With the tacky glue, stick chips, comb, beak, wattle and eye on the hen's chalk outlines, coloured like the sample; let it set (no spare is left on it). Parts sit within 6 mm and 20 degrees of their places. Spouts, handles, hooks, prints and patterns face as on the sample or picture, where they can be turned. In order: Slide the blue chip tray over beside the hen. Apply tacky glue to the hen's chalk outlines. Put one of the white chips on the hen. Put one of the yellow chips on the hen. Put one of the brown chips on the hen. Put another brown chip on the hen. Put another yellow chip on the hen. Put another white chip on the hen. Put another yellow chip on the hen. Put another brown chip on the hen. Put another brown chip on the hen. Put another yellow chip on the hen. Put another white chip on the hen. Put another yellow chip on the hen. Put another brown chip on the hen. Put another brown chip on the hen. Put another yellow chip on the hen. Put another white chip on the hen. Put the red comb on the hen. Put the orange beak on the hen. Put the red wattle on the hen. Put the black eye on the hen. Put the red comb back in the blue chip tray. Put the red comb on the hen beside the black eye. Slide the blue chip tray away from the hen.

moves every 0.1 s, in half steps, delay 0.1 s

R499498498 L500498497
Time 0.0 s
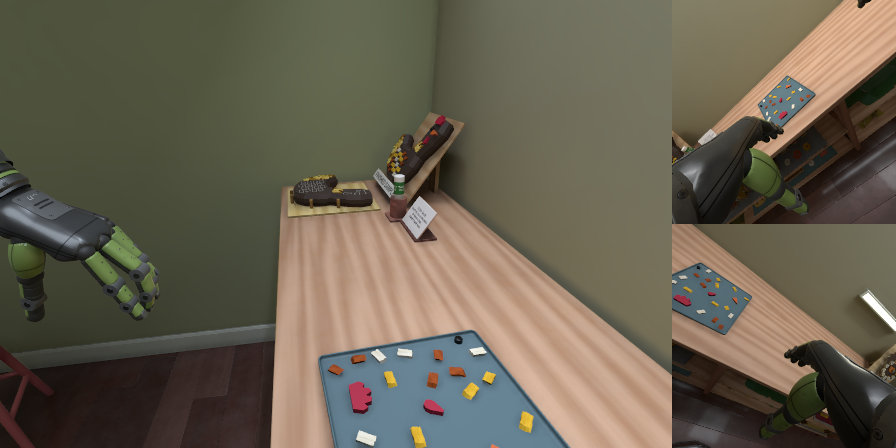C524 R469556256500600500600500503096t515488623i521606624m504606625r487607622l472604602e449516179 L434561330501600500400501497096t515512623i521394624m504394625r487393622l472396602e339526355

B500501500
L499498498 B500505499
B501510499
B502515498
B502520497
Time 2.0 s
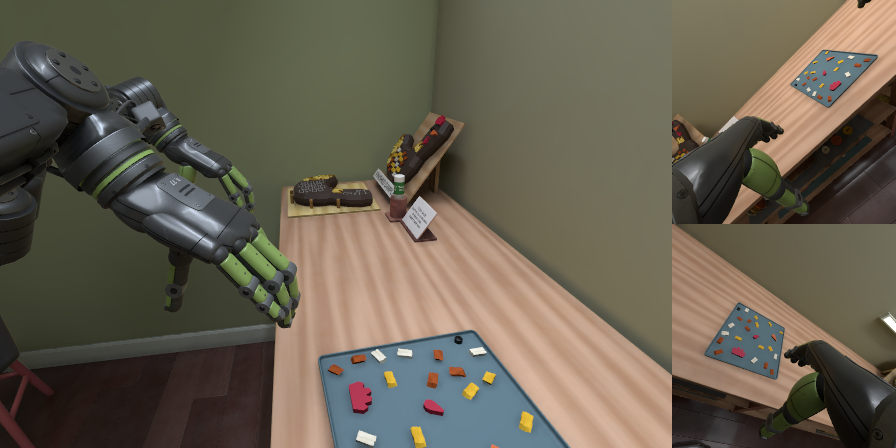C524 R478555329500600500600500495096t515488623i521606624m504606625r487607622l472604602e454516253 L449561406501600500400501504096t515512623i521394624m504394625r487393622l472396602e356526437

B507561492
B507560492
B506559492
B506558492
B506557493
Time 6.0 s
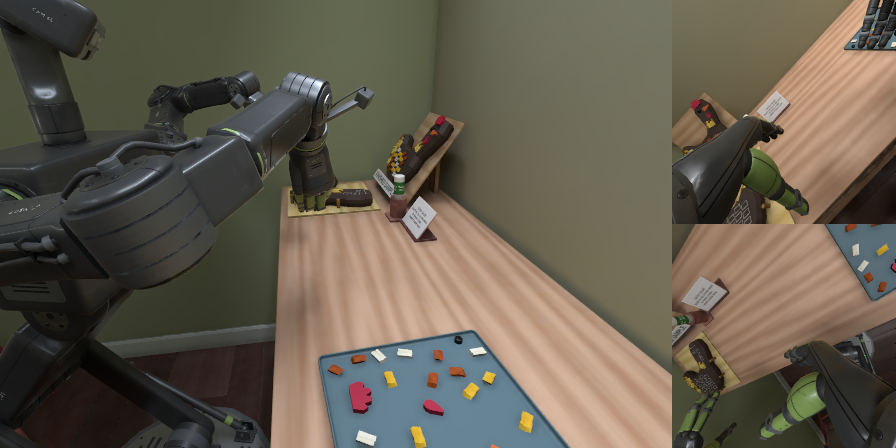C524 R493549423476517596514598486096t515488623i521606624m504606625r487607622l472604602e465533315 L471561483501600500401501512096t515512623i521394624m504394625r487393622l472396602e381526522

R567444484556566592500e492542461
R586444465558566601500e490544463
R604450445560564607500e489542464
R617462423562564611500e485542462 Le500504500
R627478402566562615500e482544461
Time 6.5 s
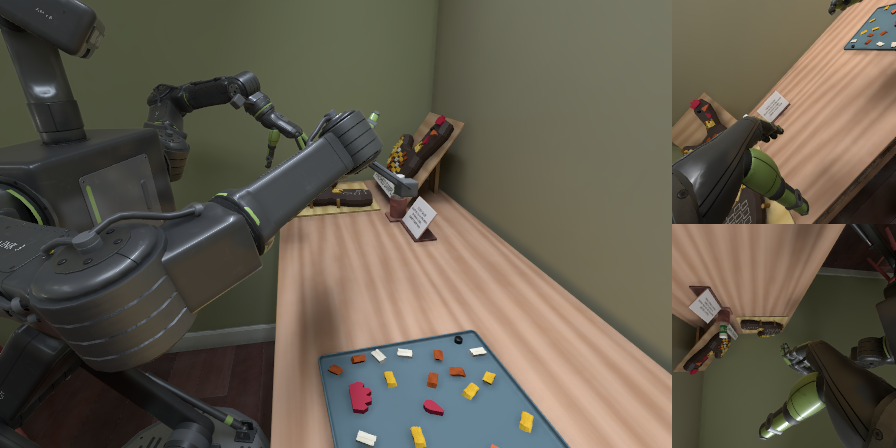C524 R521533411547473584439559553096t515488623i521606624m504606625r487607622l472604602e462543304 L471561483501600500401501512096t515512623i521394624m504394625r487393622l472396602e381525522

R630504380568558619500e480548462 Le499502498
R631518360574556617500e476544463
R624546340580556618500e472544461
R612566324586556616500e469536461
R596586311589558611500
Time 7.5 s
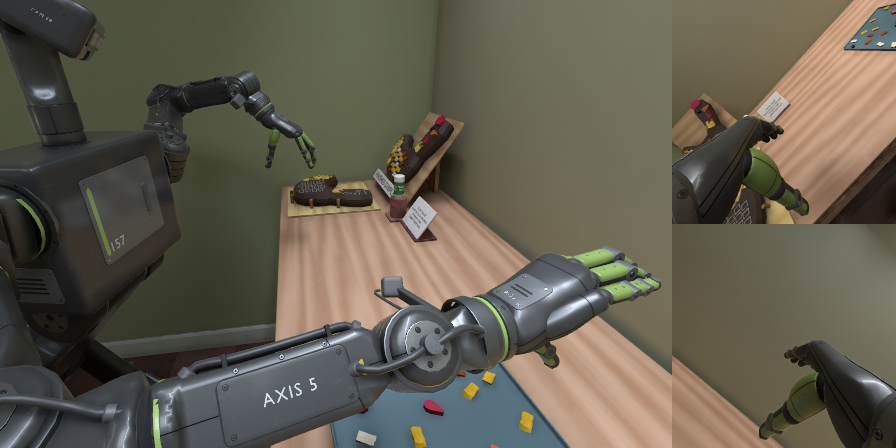C524 R572568323575564514561424524096t515488623i521606624m504606625r487607622l472604602e449558287 L471561483501600500401501512096t515512623i521394624m504394625r487393622l472396602e381525522

R511466492443510509500e519466516
R507462495441506508500e516464516
R500468493445502510500e512468513
R493470487451500513500e514466512
R486488473464504521500e507472507
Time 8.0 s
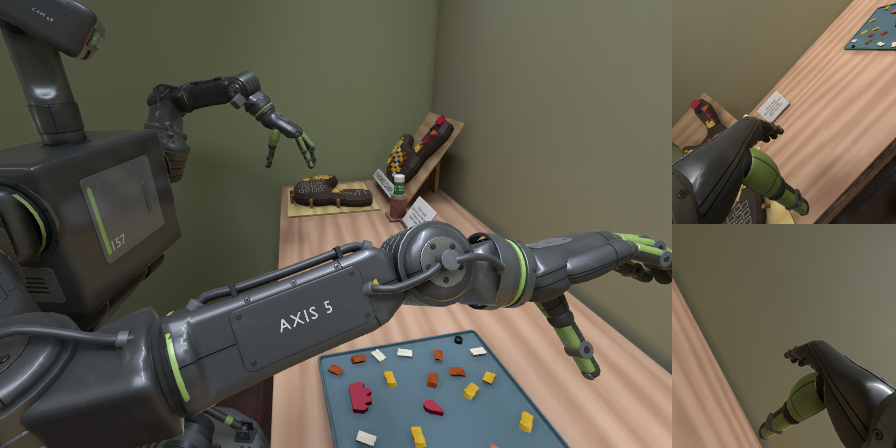C524 R573561320569569478568447551096t515488623i521606624m504606625r487607622l472604602e453551290 L471561483501600500401501512096t515512623i521394624m504394625r487393622l472396602e381525522

R472516454487512534500 Le504506502
R458544439514520544500
R449560436531526547500
R445558444536526543500
R444552456534524540500
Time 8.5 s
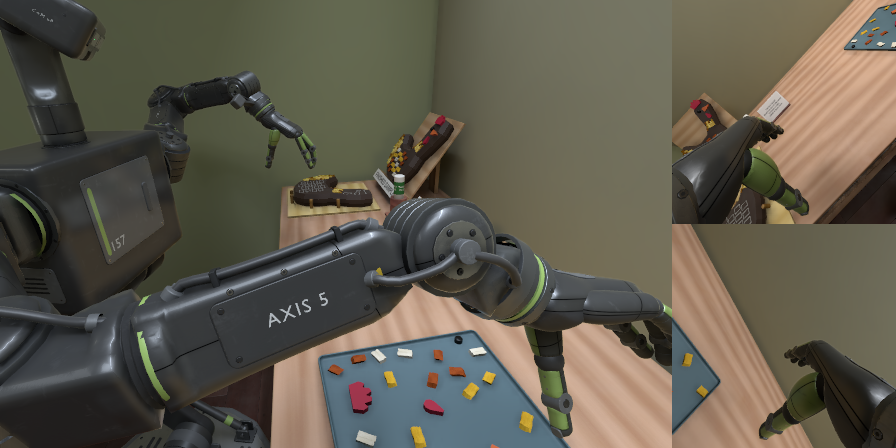C524 R560573305532592477591477535096t515488623i521606624m504606625r487607622l472604602e451547288 L471561483501600500401501512096t515512623i521394624m504394625r487393622l472396602e381526522

R447540467530522535500
R454530477525518529500e488498487
R460524482522514524500e490496490 Le499496498
R466516487517510520500
R473510490513508515500
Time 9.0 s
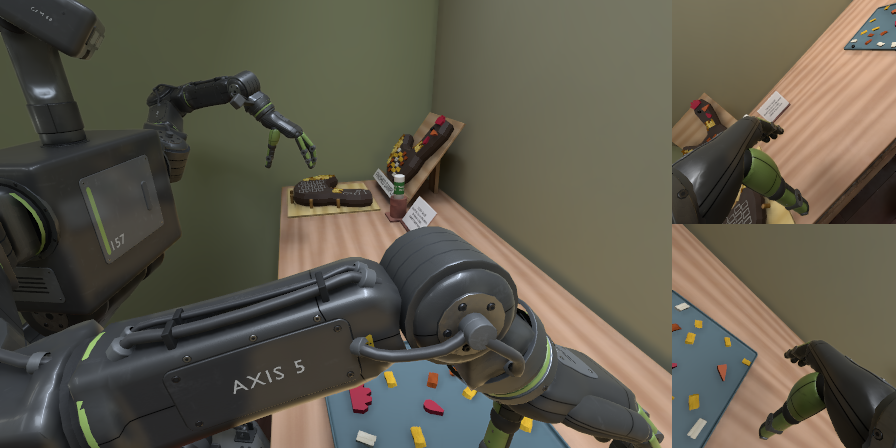C524 R548582299506600495598495518096t515488623i521606624m504606625r487607622l472604602e449547285 L471561483501600500401501512096t515512623i521394624m504394625r487393622l472396602e381525522

R484502494509504509500
R492502499503502505500
R497500500
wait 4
R497496500
hold
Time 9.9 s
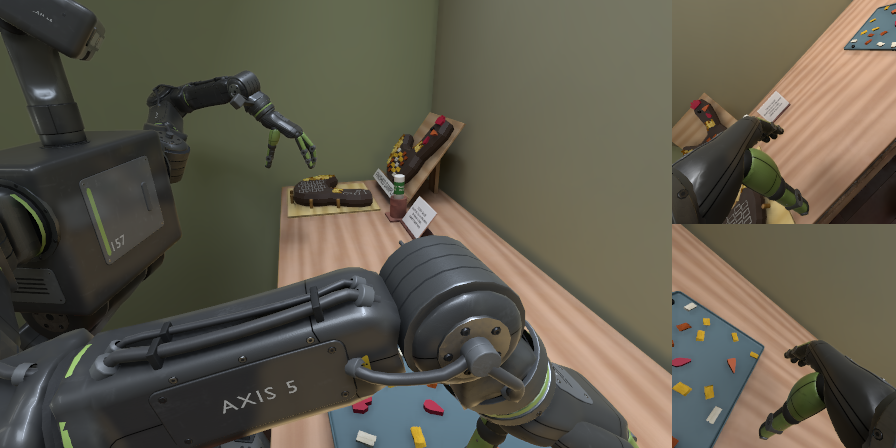C524 R545583299500600500599500515096t515488623i521606624m504606625r487607622l472604602e448547284 L471561483501600500401501512096t515512623i521394624m504394625r487393622l472396602e381525522

hold
hold
R499512498
R496528498
R496554498
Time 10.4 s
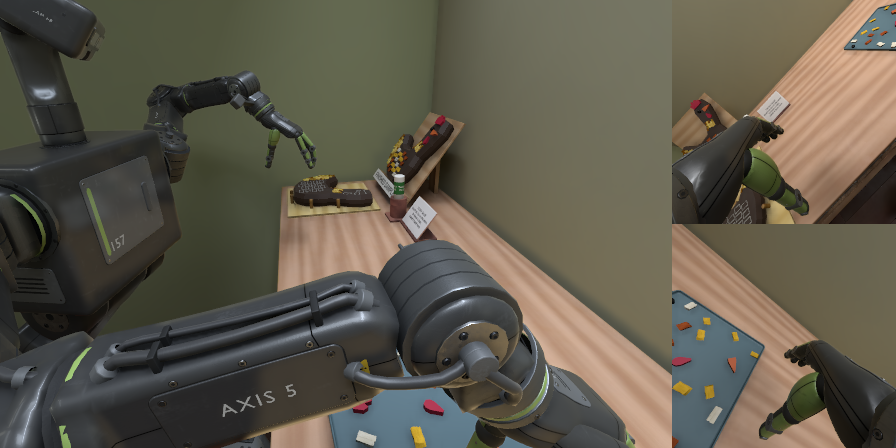C524 R545585299500600500599500515096t515488623i521606624m504606625r487607622l472604602e448548284 L471561483501600500401501512096t515512623i521394624m504394625r487393622l472396602e381525522

R499574498
R499576498
R499568498
R497560500e498524501
R498554501e500520503
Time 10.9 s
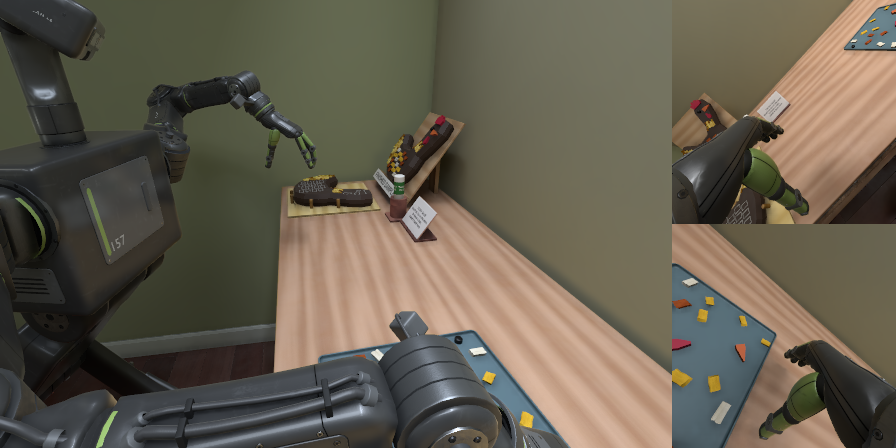C524 R545605298500600500599500515096t515488623i521606624m504606625r487607622l472604602e446557284 L471561483501600500401501512096t515512623i521394624m504394625r487393622l472396602e381525522

R498540501e500516503
R497530500e498510501
R499516498
R499510498
R500504500
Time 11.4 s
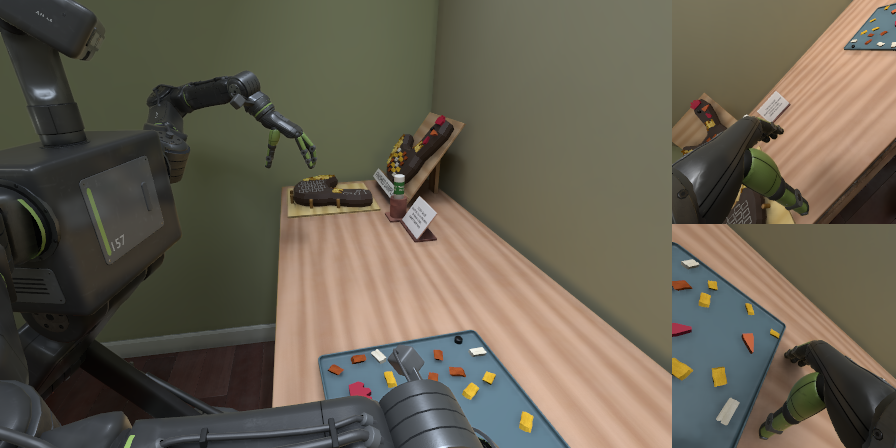C524 R545613298500600500599500515096t515488623i521606624m504606625r487607622l472604602e446560284 L471561483501600500401501512096t515512623i521394624m504394625r487393622l472396602e381525522

hold
R497498500
R497498500
hold
R499500498
R499504498
hold
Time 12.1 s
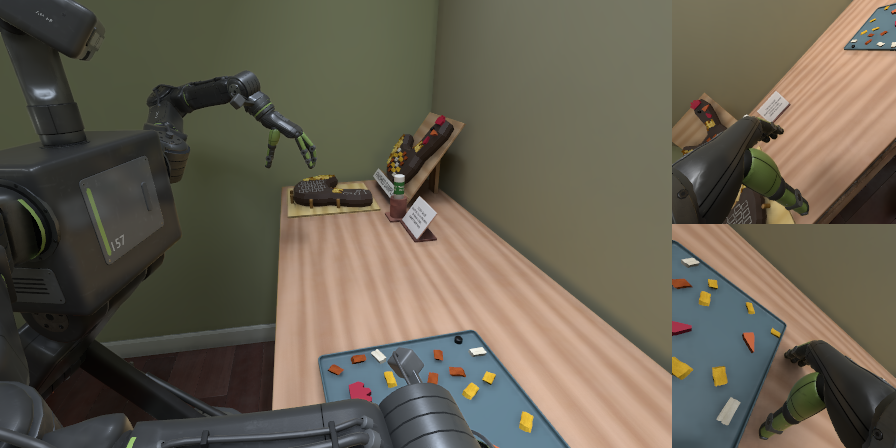C524 R545614298500600500599500515096t515488623i521606624m504606625r487607622l472604602e446560285 L471561483501600500401501512096t515512623i521394624m504394625r487393622l472396602e381525522

hold
hold
R498502501
R498504501
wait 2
R497498502
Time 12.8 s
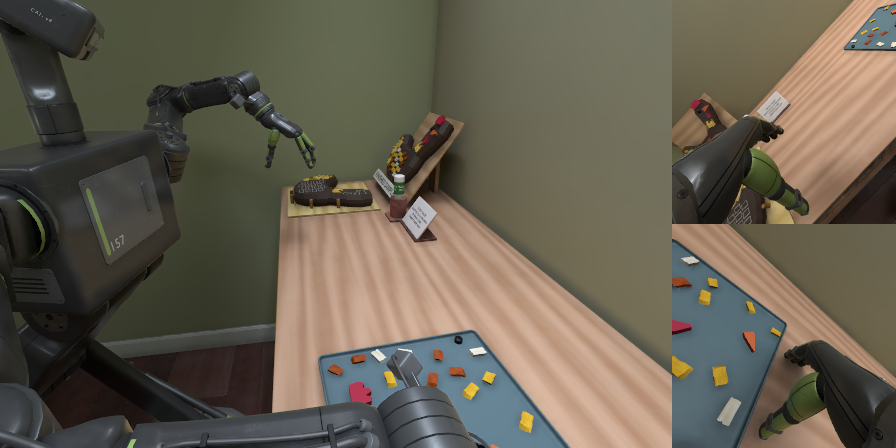C524 R545614299501600500599499515096t515488623i521606624m504606625r487607622l472604602e446561284 L471561483501600500401501512096t515512623i521394624m504394625r487393622l472396602e381525522

R496494508
R494494519
R487494534
R481496556
R476498576500502500500
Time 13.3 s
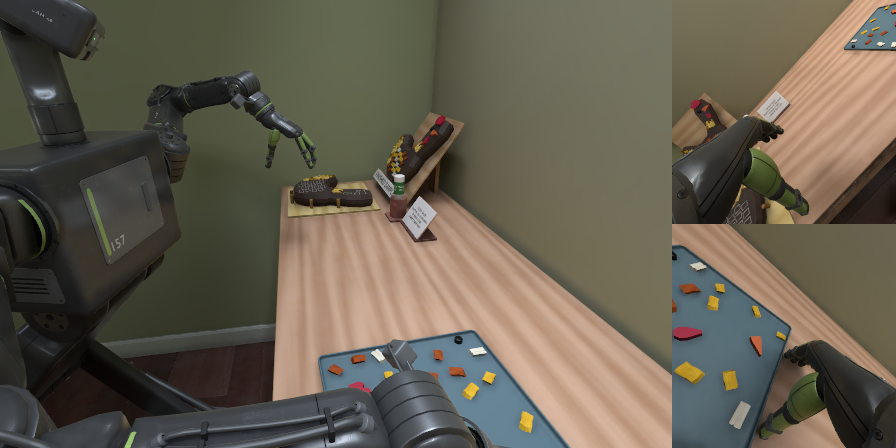C524 R543614304500600500599500515096t515488623i521606624m504606625r487607622l472604602e445560283 L471561483501600500401501512096t515512623i521394624m504394625r487393622l472396602e381525522

R473498589
R471498590501502502500
R471498590e513496511
R472498591500502500500
R474498590
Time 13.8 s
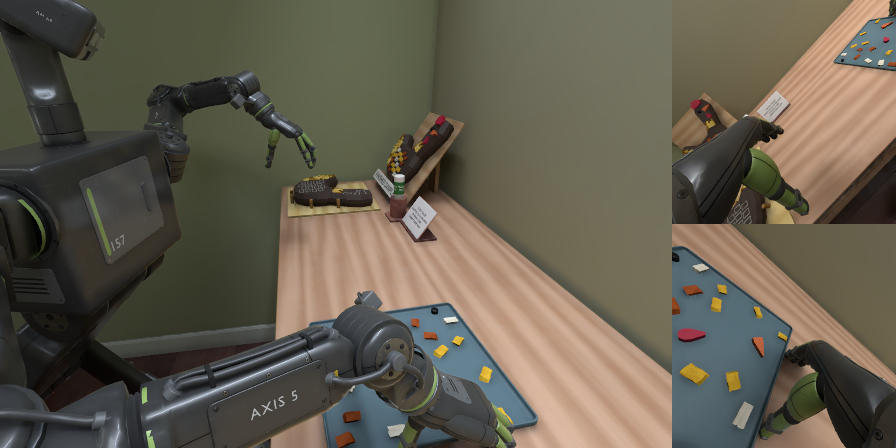C524 R536613328500600500599500513096t515488623i521606624m504606625r487607622l472604602e447560285 L471561483501600500401501512096t515512623i521394624m504394625r487393622l472396602e381525522

R472500591
R473498589501502502500
R473498589
R474498590500502500500e531502539
R474498590e531502544
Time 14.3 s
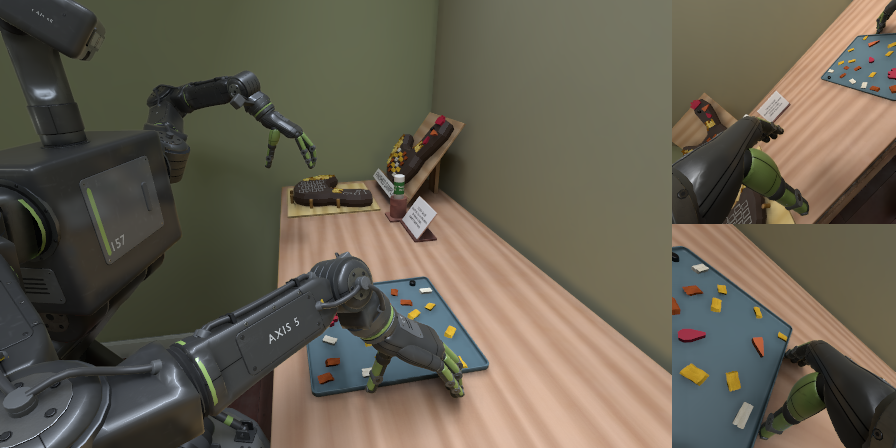C524 R529614354500600500599500511096t515488623i521606624m504606625r487607622l472604602e454562294 L471561483501600500401501512096t515512623i521394624m504394625r487393622l472396602e381525522

R475498589500502500500e532504548
R475500589e532508556
R475498589500502500500e532510561
R475498589e530504562
R476498591500502500500
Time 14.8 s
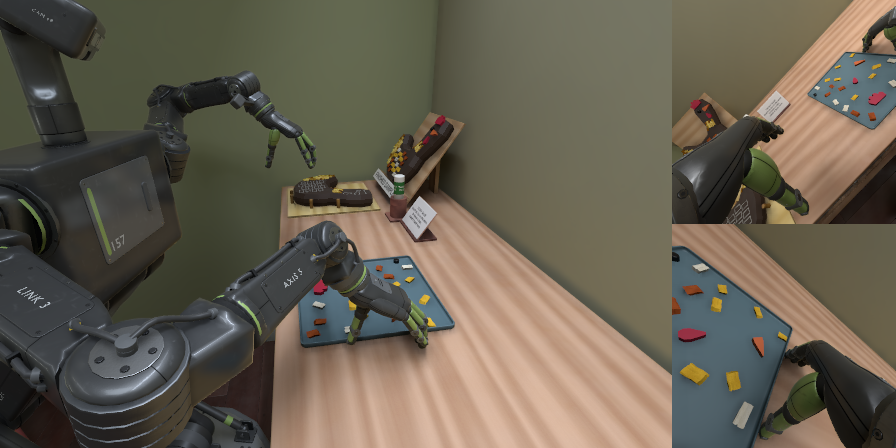C524 R522614379500600500600500509096t515488623i521606624m504606625r487607622l472604602e463564309 L471561483501600500401501512096t515512623i521394624m504394625r487393622l472396602e381525522

R476498591500502500500
R476498591500502500500
R477498588
R480498588502502499500e515500583
R481498590e512496585
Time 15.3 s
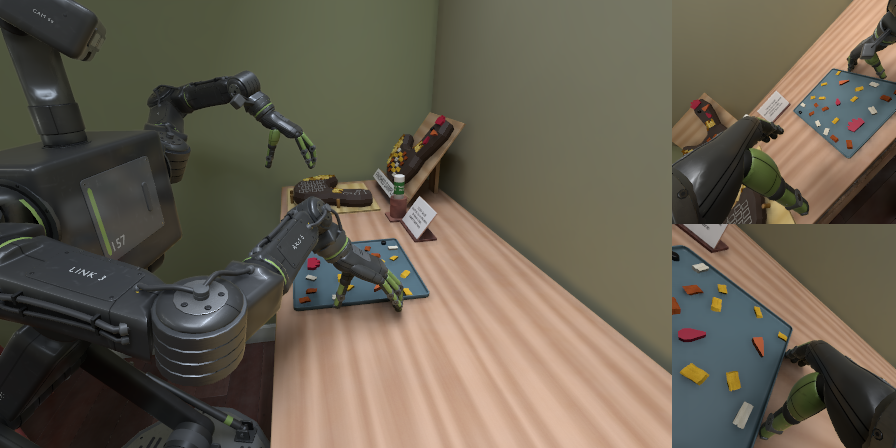C524 R517614402500600500600500508096t515488623i521606624m504606625r487607622l472604602e468565326 L471561483501600500401501512096t515512623i521394624m504394625r487393622l472396602e381525522

R485496592
R485498592
R485498592
R485498589
R487496581e486490587
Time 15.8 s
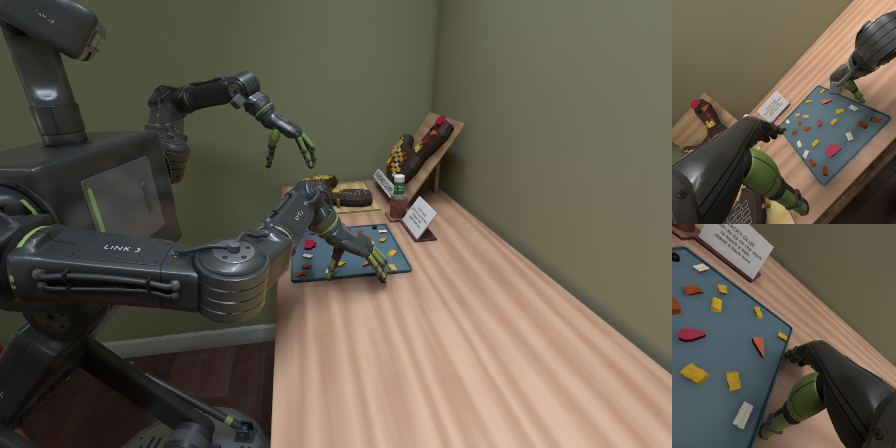C524 R512614430500600500600500507096t515488623i521606624m504606625r487607622l472604602e468565355 L471561483501600500401501512096t515512623i521394624m504394625r487393622l472396602e381525522

R490496569
R494498546
R494496526
R498482504
R502464489t500505501i500495501m500495500r500495500l500497502
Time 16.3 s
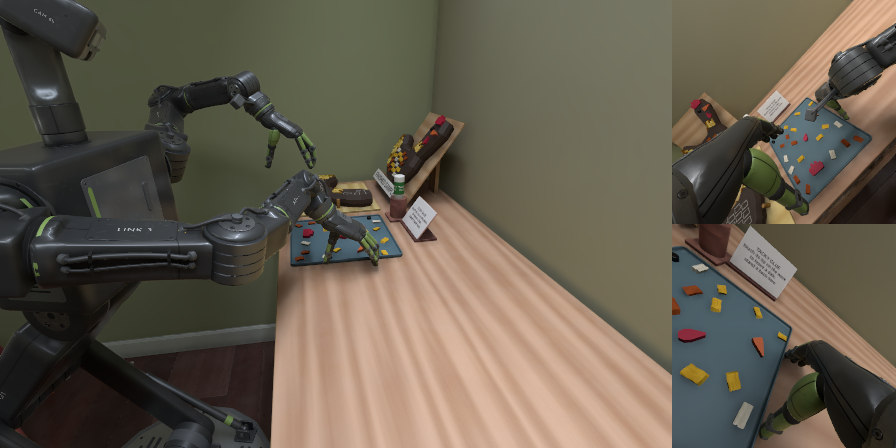C524 R510613444500600500600500507096t515488623i521606624m504606625r487607622l472604602e465563367 L471561483501600500401501512096t515512623i521394624m504394625r487393622l472396602e381525522

R502446486
R500436493i500494501m500495500r500495500l500497502e508456497
R498446497t500507502m500499501r500496500l500497502e507452503
R499464498t500518503i500491502m500496501e502466503
R499482498t500505501i500498500m500499500e500486503
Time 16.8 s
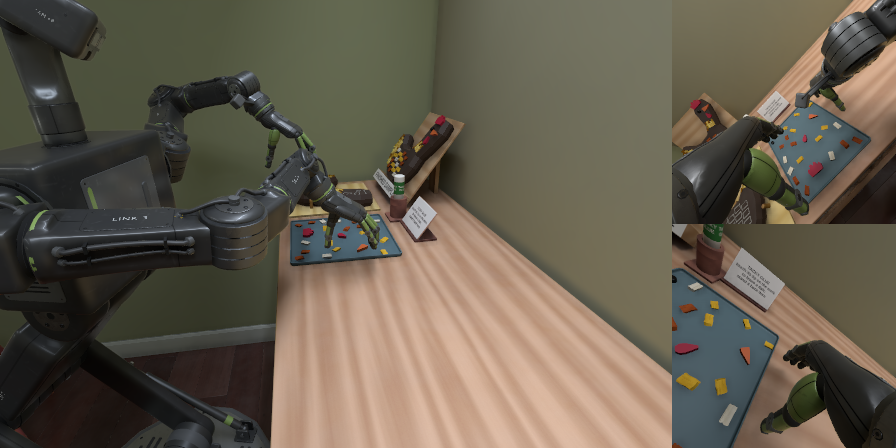C524 R510600443500600500600500507090t515495625i521599626m504601626r488600622l472600605e467554365 L471561483501600500401501512096t515512623i521394624m504394625r487393622l472396602e381525522

Rt500510501i500495501m500496500e500490503
Rt501513500i500494501m500496500
Rt500492498i500503499m500501499
Rm500501500
hold
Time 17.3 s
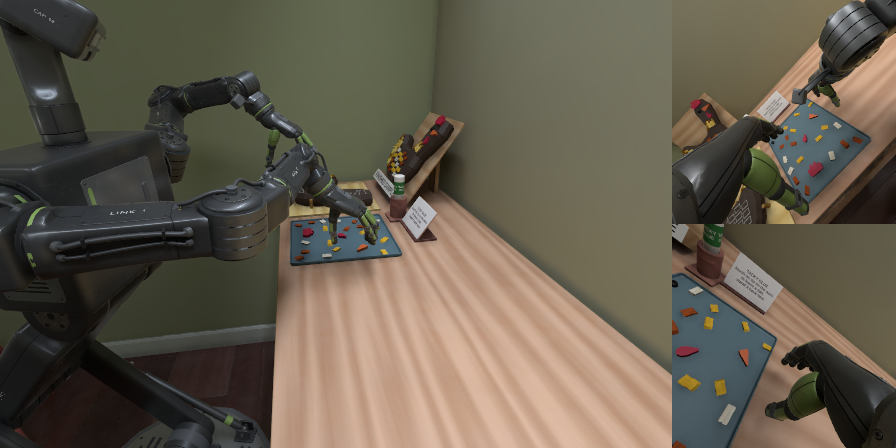C524 R510598443500600501600500507075t515506626i521594626m504598625r488599622l472599605e467553365 L471561483501600500401501512096t515512623i521394624m504394625r487393622l472396602e381525522

hold
R499500496i500501500
hold
hold
hold
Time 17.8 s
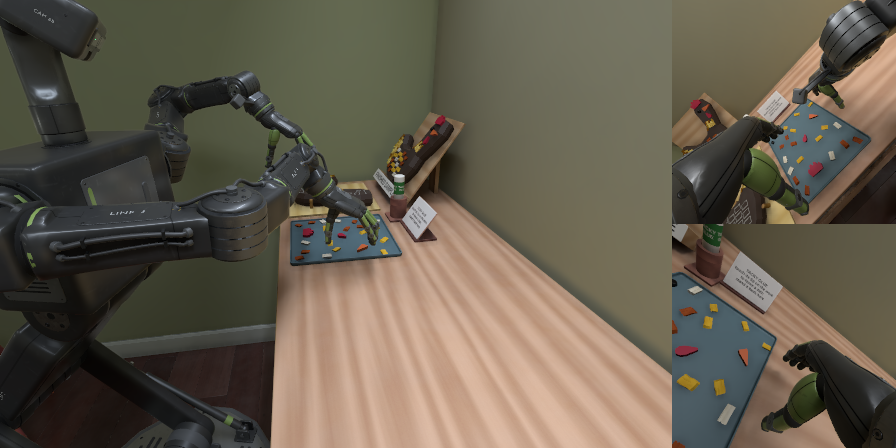C524 R510599442500600500600500507088t515495624i521598625m504598626r488599622l472599605e467553364 L471561483501600500401501512096t515512623i521394624m504394625r487393622l472396602e381525522

hold
Li501500500r500508501l500501501
Li502500500m501500500r500538496l502520507
Lm502500500r502563471l505552498
Li502500500r502554450l507563471
Lr502528451l505542452
Lr501505472
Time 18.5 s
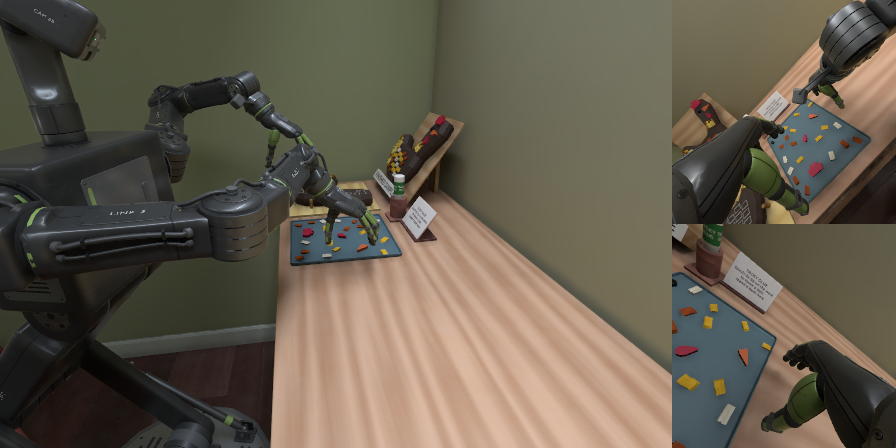C524 R510599442500600500600500507088t515495624i521598625m504598626r488599622l472599605e467553364 L471561483501600500401501512096t515512623i524395624m506394625r489460577l479462579e381525522

Ll500500482
Lr500500497
R497498492 L507498500t500489501i500515501m500512500l501500498
R492496481 L522500506t500488501r500500499
R486496471 L549504517500498500500t500487501i500513500m500512500
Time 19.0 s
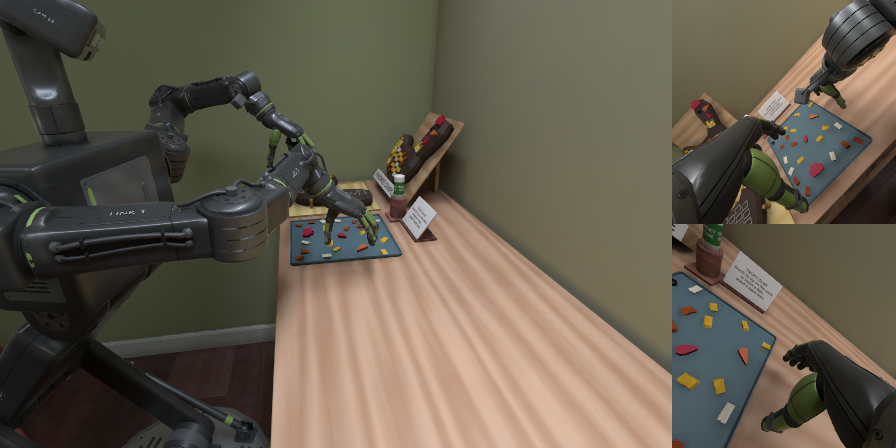C524 R509598441500600500600500507088t515495624i521598625m504598626r488599622l472599605e468553363 L473561484501600500401501512084t515504624i524407626m506403625r490460566l479461560e383525523

R480496462 L581506528t500488500i500510500m500512500
R479496454 L604510536501498502500t500487500i500511500m500512500
R477496448 L615510540503496500500t500488500i500505500m500512500
R472496444 L615510540t500496500i500504500m500505500
R470494441e506486444 L612508540502496499500t500497500i500502500m500504500
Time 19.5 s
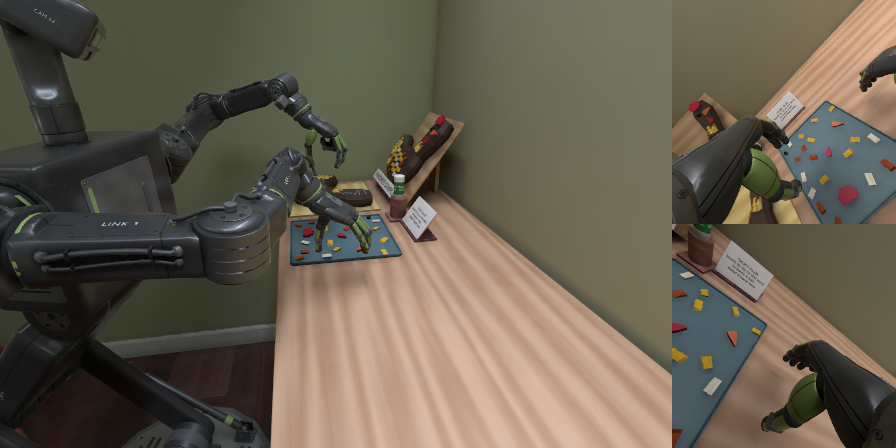C524 R504598428500600501600499507088t515495624i521598625m504598626r488599622l472599605e471554349 L501564494500600500400500510054t515487624i524418625m506419625r490460566l479461560e412538528

R468494439e505470442 L612508540502496499500t500494499i500505499m500503499r500500499l500500499
R468494439498498501500e502480444 L617506539502496499500t500499500i500501500m500502500
R468494439e499494447 L616504538t500490499i499505500m500506499r500500498l500500498
R470494441e497496451 L609502535504498499500t500502500i500499500m501499500r500500501l501500500
R470494445 L595502533506496498500t500502500i500499500r500500501l500500501
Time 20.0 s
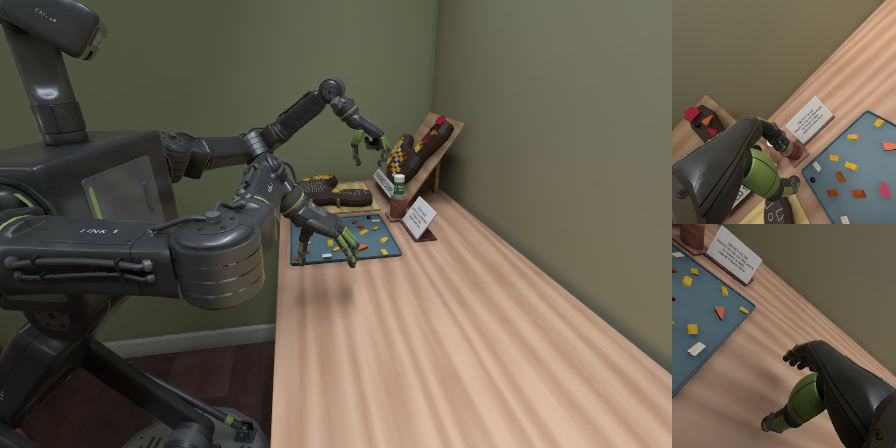C524 R496597414500600501600500508088t515495624i521598625m504598626r488599622l472599605e471551335 L529566505499600498400499507044t515482624i523423625m506424625r490460565l479461559e441559520

R474494450 L577500528l500500501
R478494459 L558498522503498498500
R482496468 L538496515
R486496478 L519494509
L505496504
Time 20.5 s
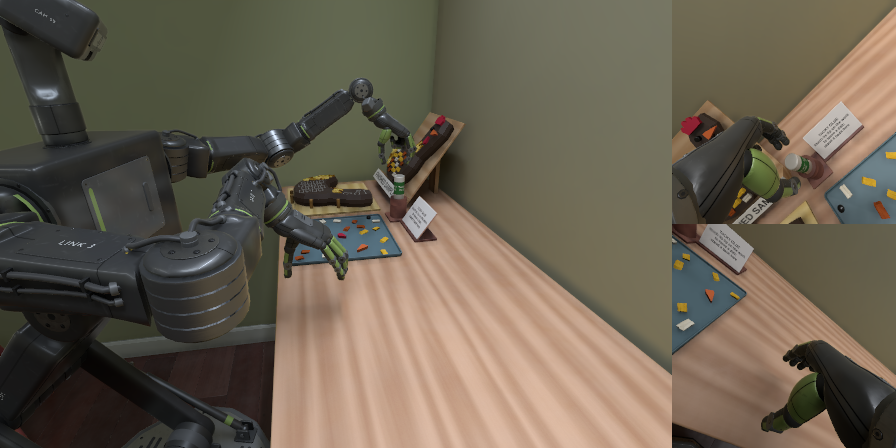C524 R491596402500600500600500508088t515495624i521598625m504598626r488599622l472599605e469551322 L546568512499600500400499505050t515486624i524421625m507420625r490460566l479461560e458557508

hold
hold
hold
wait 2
L496492498
hold
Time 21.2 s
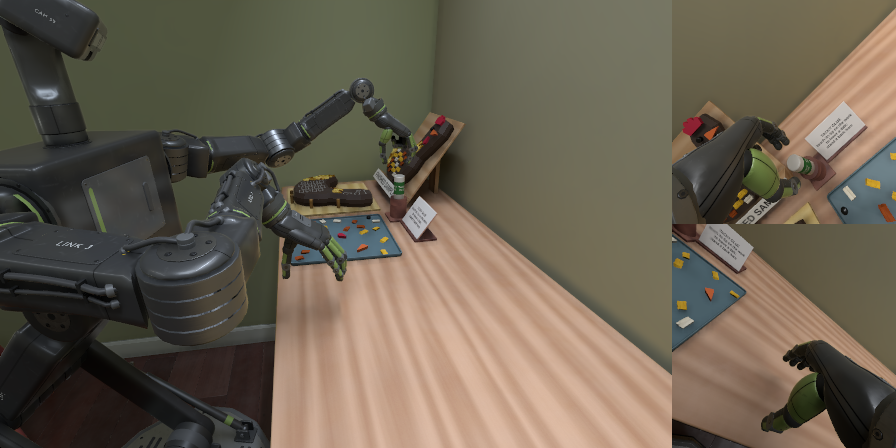C524 R491596402500600500600500508088t515495624i521598625m504598626r488599622l472599605e469551322 L547568512500600500400500505050t515486624i524421625m507420625r490460566l479461560e458557508

L498494497
L498496497
hold
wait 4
L504508502
L512524506
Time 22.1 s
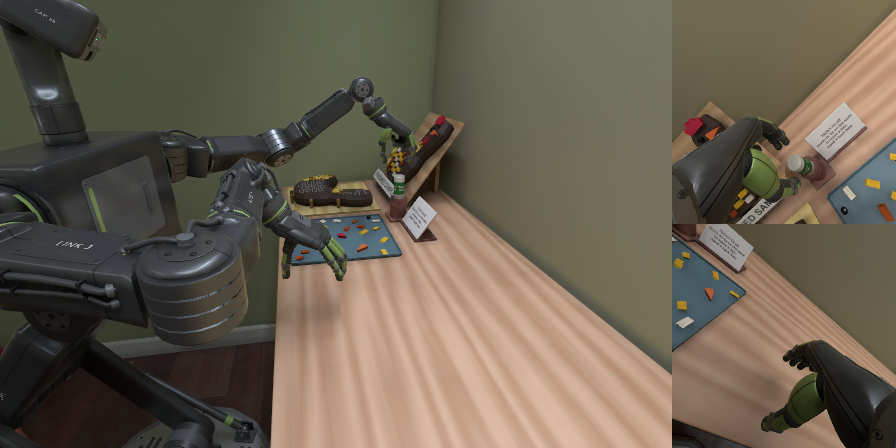C524 R490596402500600500600500508088t515495624i521598625m504598626r488599622l472599605e469551322 L547568512500600500400500505050t515486624i524421625m507420625r490460566l479461560e459557507

L517546510
L518560512
L509560506
L500548500
L496532498
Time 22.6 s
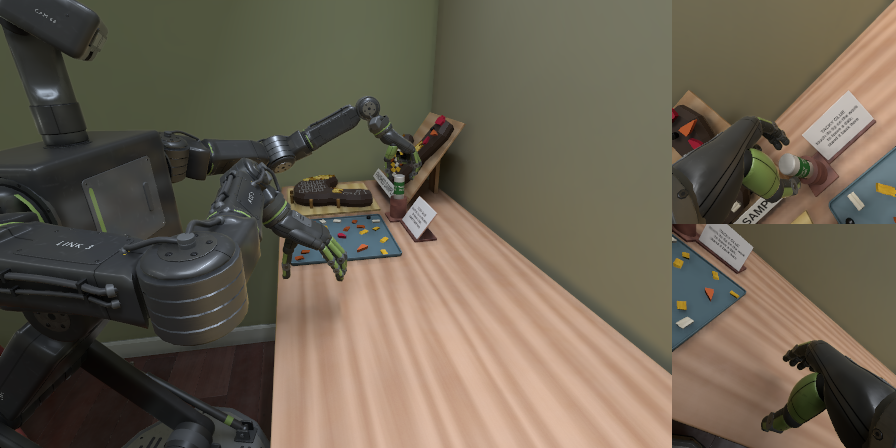C524 R491596402500600500600500508088t515495624i521598625m504598626r488599622l472599605e469551322 L551583515500600500400500505050t515486624i524421625m507420625r490460566l479461560e458562506

L496518498t500493500i500506500m500505500
R498498497 Lt500487500i500512500m500511500
L499498498i500512500m500511500
Lt500489500i500512500m500511500
Lt500492500i500505500m500510500
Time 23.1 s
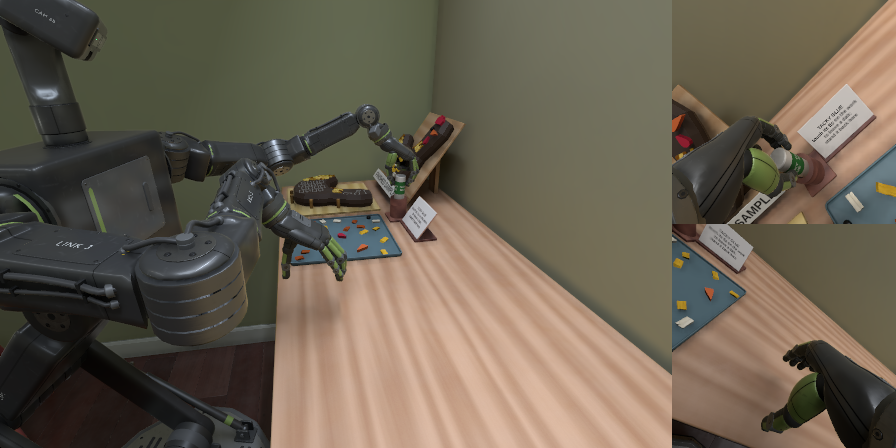C524 R490596402500600500600500508088t515495624i521598625m504598626r488599622l472599605e469551322 L551586515500600500400500505027t515474624i524434626m507431625r490460566l479461560e458563507

Lt500503500m500499500
Lt501492498i499503499m499502499r500500499l500500499
Lt501483495i499506498m499505497r500500497l501500497
Lt502477493i499509497m499510496
L496484498t501482495i499508498m500508497r500500497
